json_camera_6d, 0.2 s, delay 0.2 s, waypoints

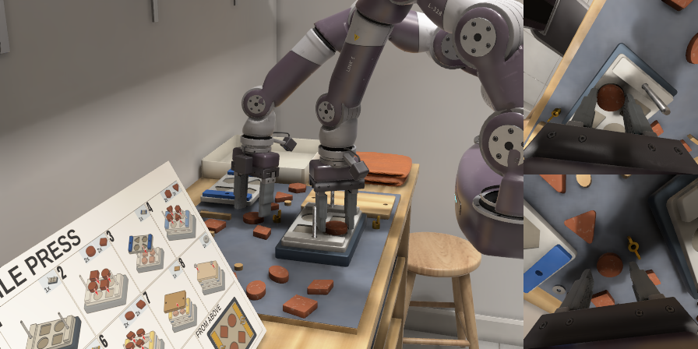R -20 68 1405, -7 97 23, 73 21 -65, 61. L 141 92 1262, 1 95 32, -99 7 -15, 44. Base. Camera 548, -1 -95 -31
{"right": {"position": [-0.020, 0.068, 1.405], "rotation": [0.679, -0.125, 0.723, 0.731, 0.206, -0.651], "gripper": 0.061}, "left": {"position": [0.141, 0.092, 1.262], "rotation": [0.165, 0.313, -0.936, -0.986, 0.066, -0.152], "gripper": 0.044}, "base": [0.000, 0.000, 0.000]}

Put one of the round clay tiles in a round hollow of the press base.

{"right": {"position": [-0.020, 0.082, 1.409], "rotation": [0.679, -0.132, 0.722, 0.731, 0.211, -0.649], "gripper": 0.041}, "left": {"position": [0.141, 0.099, 1.267], "rotation": [0.162, 0.307, -0.938, -0.987, 0.056, -0.152], "gripper": 0.054}, "base": [0.000, 0.000, 0.000]}
